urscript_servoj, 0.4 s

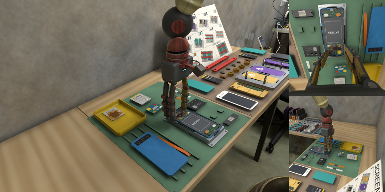R joints -15 35 38 80 0 27 43, 596 156 46, 0 0 -100, 47 89 0, 62. Torso joints 339. Camera 479 691 437, 34 -78 -52, -93 -35 -9
servoj([-0.2690, 0.6116, 0.6662, 1.3901, -0.0017, 0.4645, 0.7543])
rq_move(135)
set_torso([0.339])

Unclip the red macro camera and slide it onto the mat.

servoj([-0.2627, 0.5991, 0.6701, 1.4026, 0.0026, 0.4588, 0.7446])
rq_move(136)
